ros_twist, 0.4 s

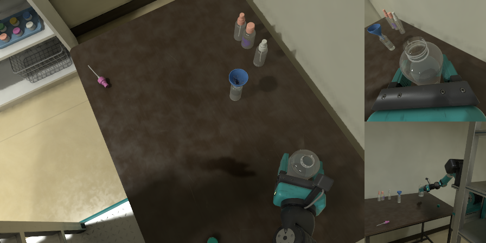R 863 14 116, 63 69 -36, 75 -66 3, 63. Camera 621 -12 807, 6 34 -94, 90 -43 -10

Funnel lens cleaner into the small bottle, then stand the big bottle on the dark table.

twist: {linear: {x: -0.003, y: -0.029, z: -0.069}, angular: {x: 0.06, y: 0.02, z: 0.02}}
gripper: {position: 0.055}
